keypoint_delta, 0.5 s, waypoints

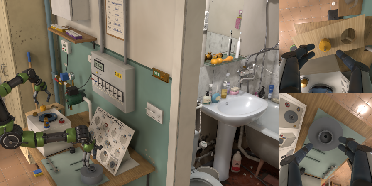R -273 1081 1486, 1 100 1, -35 1 -94, 68, tips 0 -43 146, 12 42 147, -12 42 147. L -712 980 2082, 0 100 0, 91 0 41, 56, tips 0 37 145, 12 -36 147, -12 -36 146. Base. Camera 1207, 0 40 92, 100 -1 0

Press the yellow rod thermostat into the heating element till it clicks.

R503503500498500504495499495t500500500i500500500m500500500 L500500500504500502495500498t500500500i500500499m500500500 B500500500
